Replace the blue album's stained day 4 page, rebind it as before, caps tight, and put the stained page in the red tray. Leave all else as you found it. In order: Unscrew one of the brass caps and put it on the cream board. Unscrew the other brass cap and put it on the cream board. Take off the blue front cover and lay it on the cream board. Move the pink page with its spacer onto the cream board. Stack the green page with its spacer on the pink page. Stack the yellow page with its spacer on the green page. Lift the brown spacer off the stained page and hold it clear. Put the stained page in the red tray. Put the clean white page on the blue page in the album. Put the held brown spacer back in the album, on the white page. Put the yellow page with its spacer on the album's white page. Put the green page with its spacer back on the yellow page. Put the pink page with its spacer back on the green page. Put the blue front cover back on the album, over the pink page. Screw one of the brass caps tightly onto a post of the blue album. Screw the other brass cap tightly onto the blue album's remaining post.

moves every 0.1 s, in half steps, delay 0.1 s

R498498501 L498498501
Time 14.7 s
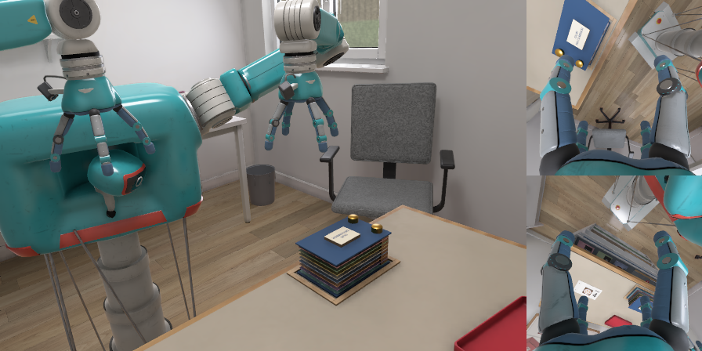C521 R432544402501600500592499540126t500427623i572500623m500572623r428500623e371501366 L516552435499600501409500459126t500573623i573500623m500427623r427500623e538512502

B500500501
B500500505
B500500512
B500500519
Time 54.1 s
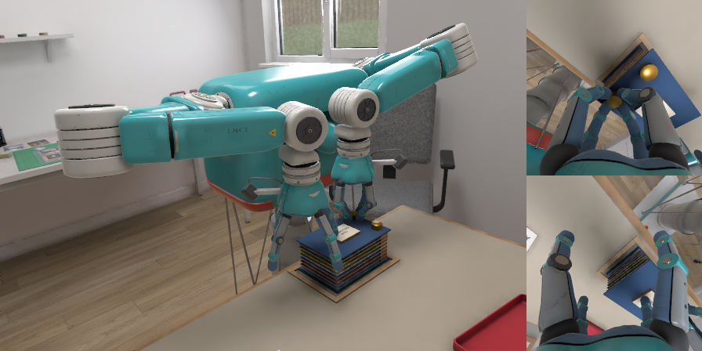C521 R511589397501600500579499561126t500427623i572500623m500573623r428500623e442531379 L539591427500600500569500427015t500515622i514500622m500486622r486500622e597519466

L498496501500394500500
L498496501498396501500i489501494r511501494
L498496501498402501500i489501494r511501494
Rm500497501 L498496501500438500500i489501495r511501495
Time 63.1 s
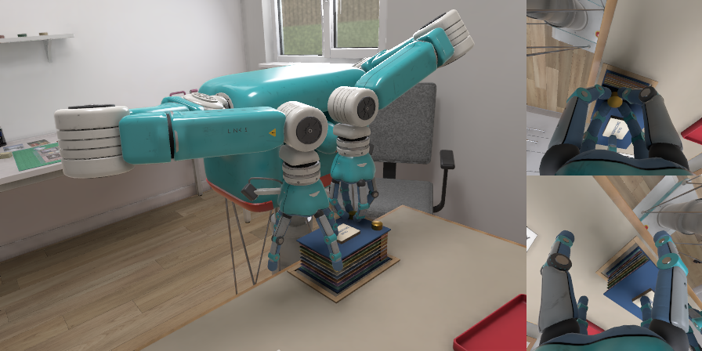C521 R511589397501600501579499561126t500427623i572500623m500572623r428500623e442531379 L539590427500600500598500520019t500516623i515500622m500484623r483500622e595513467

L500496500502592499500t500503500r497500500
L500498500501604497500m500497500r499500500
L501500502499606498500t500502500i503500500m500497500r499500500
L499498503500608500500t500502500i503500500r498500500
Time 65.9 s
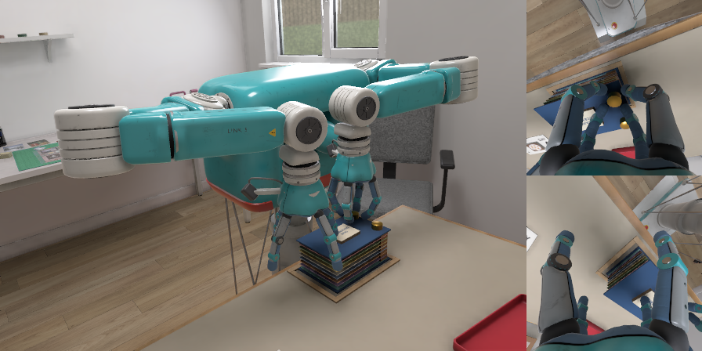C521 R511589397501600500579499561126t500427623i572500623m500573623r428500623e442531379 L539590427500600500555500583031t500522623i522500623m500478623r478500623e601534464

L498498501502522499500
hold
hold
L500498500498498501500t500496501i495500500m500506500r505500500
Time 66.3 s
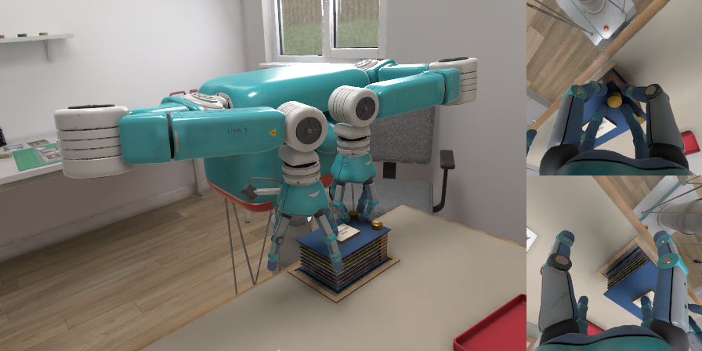C521 R511589397501600500579499561126t500427623i572500623m500573623r428500623e442531379 L539590427500600500576500565031t500522623i522500623m500478623r478500623e601535464

L499498498498494501500
L498498501500490500500t500495500i495500500m500506500r505500500
L498498501500488500500t500495500i495500500m500505500r505500500
Rm500497502 L498498501500478500500t500497498i496500498m500504498r504500498
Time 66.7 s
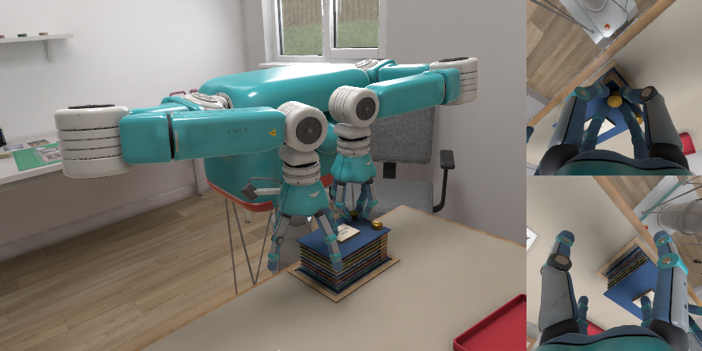C521 R511589397501600500579499561126t500427623i572500623m500573623r428500623e442531379 L539590427500600500573500569021t500517623i518500623m500483624r482500623e601535464

L500498500500462500500t500493497i491500496m500510495r510500495
L498498501500436500500t500490495i488500493m500514492r514500493
L499498503500410500500
Rm500496501 L499496503498396501500i490500495m500512494r512500494
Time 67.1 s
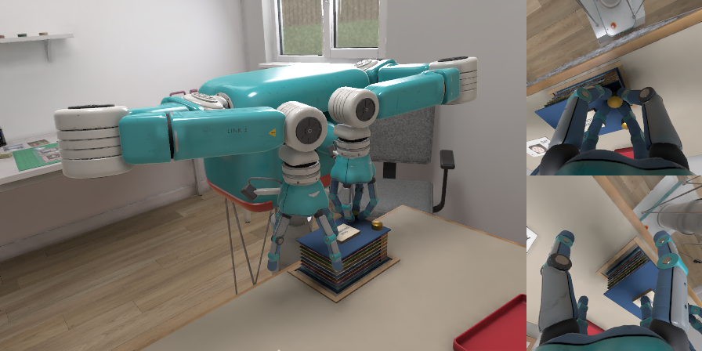C521 R511589397501600501579499561126t500427623i572500623m500573623r428500623e442531379 L539590427500600500542500591015t500515622i514500621m500486622r485500622e601534464

L499496503498394501500t500492496
L499496503498394501500
L499494503501394502500i489500495m500513493r513500494
L499494503501394502500t500490495i487500493m500515492r515500492
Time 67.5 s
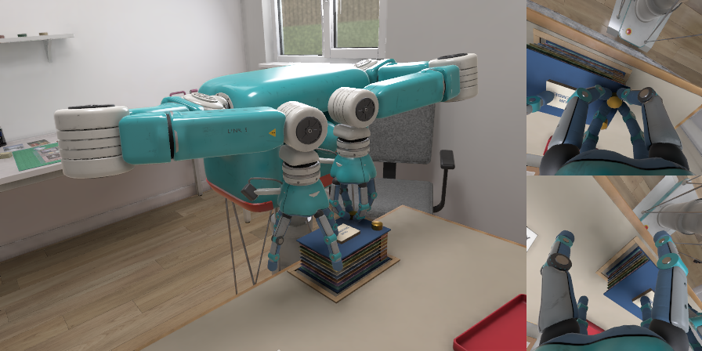C521 R511589397501600501579499561126t500427623i572500623m500573623r428500623e442531379 L539590427500600500464501593015t500514622i514500622m500486622r485500622e601533464

L499496503498394501500t500489494i485500492m500517490r516500491
L498496501498394501500t500488494i484500492m500518490r517500491
L496494502498392501500i484500491
L496494502498392501500t500491495i487500493m500515492r514500493
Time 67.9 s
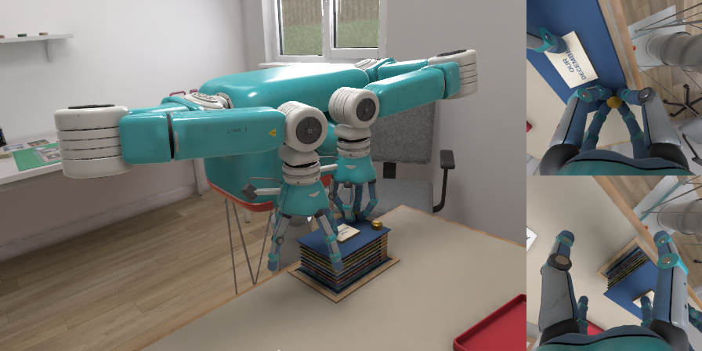C521 R511589397501600500579499561126t500427623i572500623m500573623r428500623e442531379 L539591427500600500408500539014t500514622i513500622m500487622r486500622e601531464

L497494504501394502500t500493496i490500495m500512494r511500494
L497494504501394502500t500491496i488500494m500514493r513500493
L496494502498394501500t500490494i486500492m500516491r515500492
L496494502498394501500t500488494i484500491m500518490r517500491
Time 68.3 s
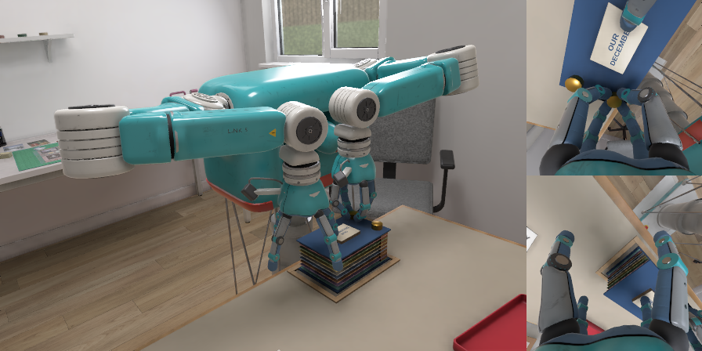C521 R511589397501600501579499562126t500427623i572500623m500573623r428500623e442531379 L539590427500600500408500460014t500514622i514500622m500486622r486500622e600529464

L496494502498394501500
L498494501498394501500r516500491
L498494501498396501500
L498496501501396502500
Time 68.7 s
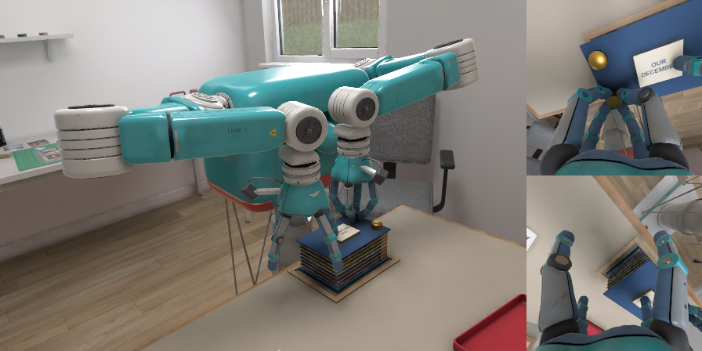C521 R511589397501600501579499561126t500427623i572500623m500572623r428500623e442531379 L539590427500600500465500406014t500514622i514500622m500487622r486500622e600526465

L498496501501394502500t500492496i489500495m500511495r510500495
L498494501498394501500
L498494501498394501500m500511494
L498496501498394501500
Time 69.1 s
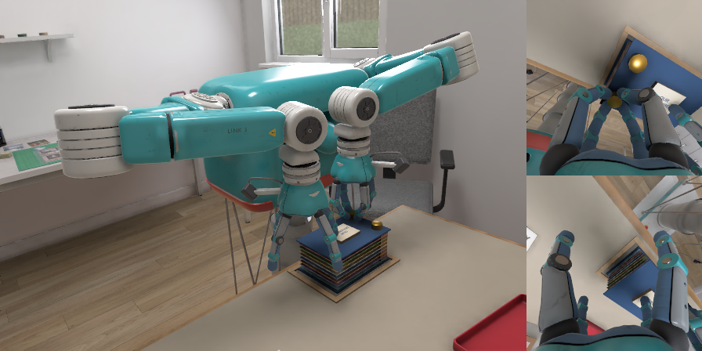C521 R511589397501600501579499561126t500427623i572500623m500572623r428500623e442531379 L539590427500600500543500410015t500514623i514500622m500486623r486500622e599523465

Rm500497502 L498496501500394500500
L498494501501392502500e488474503
L498494501498394501500
L498494501498394501500t500491495i488500493m500513493r512500493
